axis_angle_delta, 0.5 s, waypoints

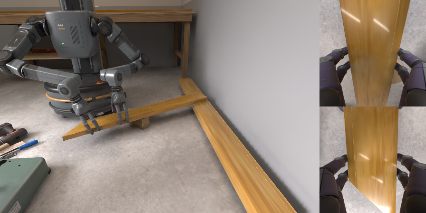R 496 174 95, -15 28 -95, 90 43 -1, 122, tips 22 -72 177, 22 69 177, -22 69 177, -22 -70 176. L 421 331 103, -1 2 -100, -91 -43 0, 121, tips 22 71 177, 22 -70 177, -22 -70 176, -22 69 176. Camera 1444 536 635, -91 5 -42, 6 100 -1

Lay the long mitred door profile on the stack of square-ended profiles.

right position: -4.4 5.3 1.1; rotation: -0.03 -0.21 0.98 6.8; gripper: 10.7; thumb: 0.0 1.7 0.2; index: 0.0 -2.8 0.1; middle: 0.0 -2.8 0.1; ring: 0.0 3.0 0.1
left position: -6.1 4.3 0.9; rotation: -0.06 -0.06 1.00 6.9; gripper: 10.7; thumb: 0.0 -1.5 0.2; index: 0.0 2.8 0.1; middle: 0.0 2.9 0.1; ring: 0.0 -3.0 0.1
